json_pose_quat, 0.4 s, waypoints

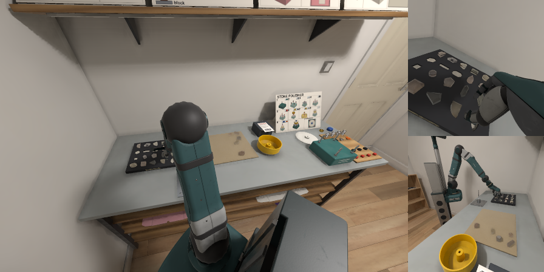R 534 -199 824, 19 19 -96, 70 -71 0, 20, tips 15 23 125, 15 70 125, 6 45 69. Base. Head -51 39. Camera -6 107 1443, 49 -60 -63, -78 -63 0
{"arm": {"position": [0.534, -0.199, 0.824], "rotation": [0.049, -0.917, -0.376, -0.126], "gripper": 0.020, "thumb": [0.015, 0.023, 0.125], "index": [0.015, 0.070, 0.125], "middle": [0.006, 0.045, 0.069]}, "base": [0.000, 0.000, 0.000], "head": [-0.891, 0.681]}

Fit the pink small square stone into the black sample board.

{"arm": {"position": [0.479, -0.356, 0.832], "rotation": [0.033, -0.964, -0.225, -0.137], "gripper": 0.018, "thumb": [0.015, 0.024, 0.125], "index": [0.015, 0.069, 0.125], "middle": [0.006, 0.044, 0.074]}, "head": [-0.890, 0.681]}
